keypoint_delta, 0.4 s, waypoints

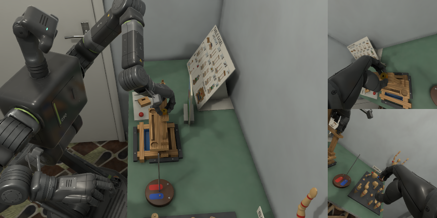R -179 711 372, 42 91 6, 90 -42 14, 46, tips 15 16 124, 24 77 125, 6 77 125, -10 40 66, -21 39 59. L -2 727 723, 1 100 0, -81 1 -59, 18, tips 16 -32 123, 24 -64 125, 6 -64 124, -10 -41 57, -21 -40 53. Base. Camera 1021, 0 71 71, 100 0 0

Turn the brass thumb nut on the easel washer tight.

R500500501504498499496502498t500500500i500500500m500500500r500500500l500500500 L498500502509500529492501471t500489497i499505499m500505498r500499499l500498498 B500500500
